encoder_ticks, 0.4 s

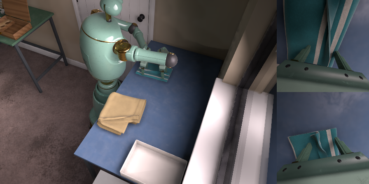R joints 107 52 -129 121 -133 83 -81, 402 -289 34, 4 -19 -98, -76 -64 9, 77. L joints 74 -16 -97 87 100 -107 89, 291 -157 23, 0 -1 -100, -77 -64 0, 80. Torso joints 297. Base. Camera -404 -1280 1338, 31 55 -77, 87 -49 0
3267,2637,584,3423,538,2987,1128,77,2888,1868,941,3041,3187,826,3061,80,297,0,0,2048

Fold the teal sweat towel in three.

3275,2662,568,3447,522,2992,1127,73,2886,1870,940,3042,3184,828,3060,80,297,0,0,2048
